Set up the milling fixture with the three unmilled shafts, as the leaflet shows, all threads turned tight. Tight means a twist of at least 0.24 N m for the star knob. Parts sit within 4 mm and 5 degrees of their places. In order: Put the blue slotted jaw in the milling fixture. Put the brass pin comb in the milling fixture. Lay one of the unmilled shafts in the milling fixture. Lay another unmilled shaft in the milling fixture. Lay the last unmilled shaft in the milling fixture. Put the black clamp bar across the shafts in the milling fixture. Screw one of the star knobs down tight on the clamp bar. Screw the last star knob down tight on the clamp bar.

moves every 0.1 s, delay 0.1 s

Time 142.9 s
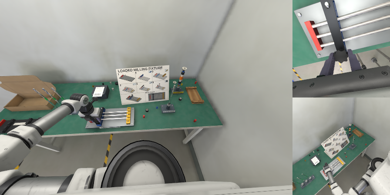C550 R420655326500600499599500484034e415565242 E497550

R500500501500543499500
R500500500500481500500
hold
hold
R500500500500497500490
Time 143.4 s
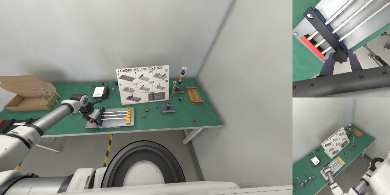C550 R420655326500600500595500470034e415564242 E497550

R500500500500498500490
R500500500500498500518
hold
hold
hold
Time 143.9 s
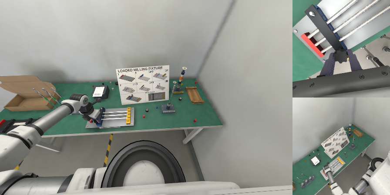C550 R420655326500600500596500471034e415564242 E497550

hold
hold
hold
hold
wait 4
R501491500
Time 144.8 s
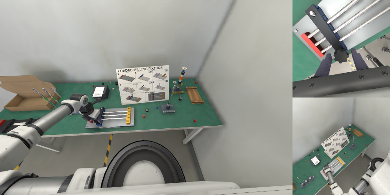C550 R420655326500600500596500472052e415564242 E497550

R501480500
R500469501
R502464505501501501500
R509473521506501504500
R515486537510500507500
